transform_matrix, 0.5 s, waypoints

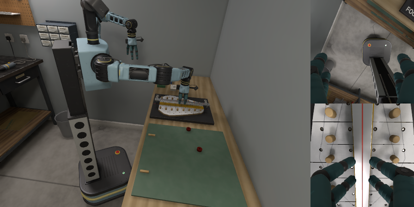R 581 -185 68, 0 0 -100, -49 -87 0, 20, tips 19 -18 131, 19 19 131, -19 18 131, -19 -18 131. L 343 229 293, 0 0 -100, 0 -100 0, 112, tips 19 66 131, 19 -66 131, -19 -66 131, -19 66 131. Base. Camera -20 -1023 678, 36 77 -54, 92 -39 5
right matrix: 0.873 -0.488 -0.003 0.581 -0.488 -0.873 0.005 -0.185 -0.005 -0.003 -1.000 0.068; gripper: 0.020; thumb: 0.019 -0.018 0.131; index: 0.019 0.019 0.131; middle: -0.019 0.018 0.131; ring: -0.019 -0.018 0.131
left matrix: 1.000 0.001 -0.002 0.343 0.001 -1.000 -0.001 0.229 -0.002 0.001 -1.000 0.293; gripper: 0.112; thumb: 0.019 0.066 0.131; index: 0.019 -0.066 0.131; middle: -0.019 -0.066 0.131; ring: -0.019 0.066 0.131
base: 0.000 0.000 0.000

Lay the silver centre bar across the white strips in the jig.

right matrix: 0.873 -0.488 -0.002 0.581 -0.488 -0.873 0.005 -0.184 -0.004 -0.003 -1.000 0.066; gripper: 0.005; thumb: 0.019 -0.008 0.128; index: 0.019 0.000 0.123; middle: -0.019 0.001 0.124; ring: -0.019 -0.001 0.124
left matrix: 1.000 0.001 0.000 0.342 0.001 -1.000 -0.001 0.229 0.000 0.001 -1.000 0.293
